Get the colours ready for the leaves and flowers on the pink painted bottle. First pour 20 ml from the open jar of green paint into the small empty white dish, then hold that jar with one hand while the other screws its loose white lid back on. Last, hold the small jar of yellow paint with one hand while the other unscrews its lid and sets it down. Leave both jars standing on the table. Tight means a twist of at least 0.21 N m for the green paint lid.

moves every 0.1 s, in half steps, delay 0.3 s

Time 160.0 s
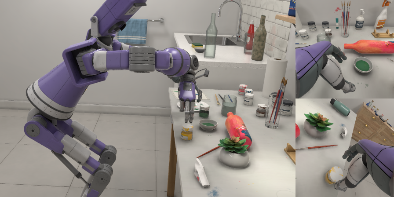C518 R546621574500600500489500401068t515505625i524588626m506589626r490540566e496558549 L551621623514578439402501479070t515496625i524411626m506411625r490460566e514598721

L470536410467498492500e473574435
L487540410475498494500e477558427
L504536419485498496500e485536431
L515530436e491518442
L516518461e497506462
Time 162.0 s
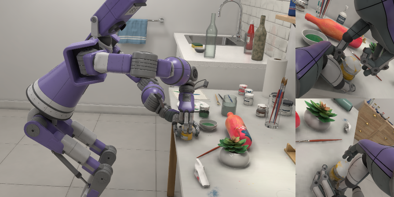C518 R546633574500600500488500401068t515505625i524588626m506589626r490540566e498564549 L546641575521547414403500476070t515496625i524411626m506411625r490460566e504621685

hold
hold
hold
Rt500504500i499496500m500495500 Lt500496500i500504500m500505500
hold
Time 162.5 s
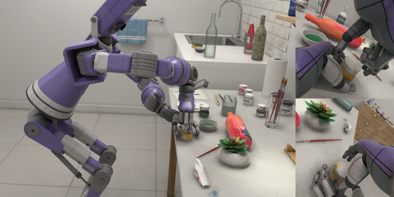C518 R546633574500600500489500401068t515505625i524588626m506589626r490540566e498564549 L546641575521547414403500476070t515496625i524411626m506411625r490460566e504621685

Rt500504500m500495500 Lt500496500i500504500m500505500
Rt500504500i500496500m500495500 Lt500496500i500504500m500505500
Rt500504500i500496500m500495500 Lt500496500i500505500m500505500
Rt500504500i500496500m500494500 Lm500505500
Rt500504500i500496500m500494500 Lt500496500i500505500m500505500
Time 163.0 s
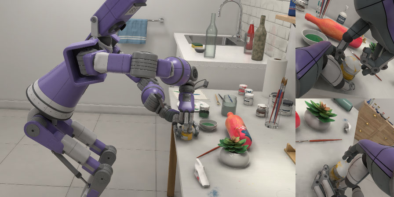C518 R546633574500600500489500401060t515509625i523584626m506583626r490540566e498564549 L546641575521547414403500476062t515492625i524415626m506416625r490460566e504621685

Rt500504500i500495500m500494500 Lt500496500i500505500m500505500
Rt500504500i500495500m500494500 Lt500496500i500505500m500505500
Rt500504500i500494500m500494500 Lt500496500i500505500m500505500
Rt500499500i500494500m500499500 Lt500501500i500506500m500500499
Rt500499500i500494500m500500499 Li500506500
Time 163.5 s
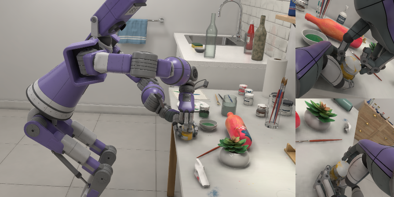C518 R546633574500600500489500401046t515515625i523577626m506575626r490540566e498564549 L546641575521547414403500476048t515486625i524423626m506424625r490460566e504621685

Rt500509499i500496499m500494498 Lt500492499i500503499m500505499
Rt502526495i499490498m500487496r500500498 Lt502474495i499510497m500512497r500500498
Rt503539488i498483495m499481493r500500497 Lt503461489i498517496m499518495r500500497
Rt504542485i498481494m499479492 Lt504458486i498520494m499520493
Rt504542485i498479494m499478492r500500497 Lt504458486i498521494m499521493r500500497
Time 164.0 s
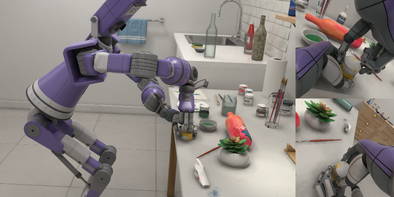C518 R546633574500600500488500401042t515516625i524572626m506572625r490540566e498564549 L546641575521547414403500476045t515486624i524427625m506426625r490460565e505621685

R500502500r500500497 Lr500500497
R500502500500492500500
R500502500500482500500t502534489i498483495m500481493r500500497 Lr500499497
R500502500500474500500m501482494
R500502500500470500500t501538488i498481495m501480493r500501497 L500500500497500500500
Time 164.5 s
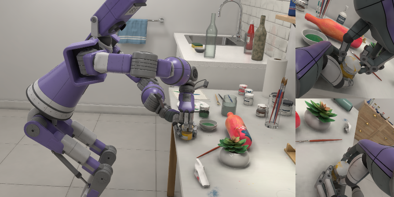C518 R546633574500600500489500401039t516518624i524572625m505572625r490541561e498564549 L546641575521547414403500476042t515484624i524428625m506427625r490459561e504621685

R500502500500474500500t501541485i498478494m500479492 Lr500499498
Rr500501498
Rt498542485r500501499
Rm500481493r500501499
hold
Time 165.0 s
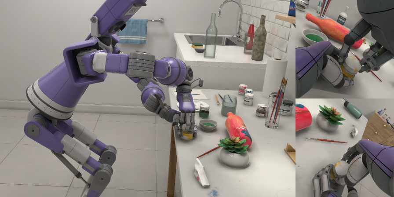C518 R546633574500600500511500401038t520518625i524572625m506570625r490541557e495564546 L546641575522546414403500476042t517484625i524428625m506427625r490458557e504622685

R501502502500496500500t497541485r500501499
R501502502500490500500e496494498 Lt501458486r500499499
R502502499500488500500t496541485e494494495
R502502499502486499500
R501502502502488499500
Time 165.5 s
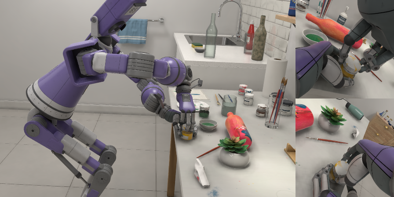C518 R546633574500600500512500401038t520518624i524572626m505570625r490543556e495563546 L546641575522546414403500475042t517484625i524428625m506427625r490458557e504622685

Rt494541485
hold
Lt499458485
hold
R500502500500494500500t492541485
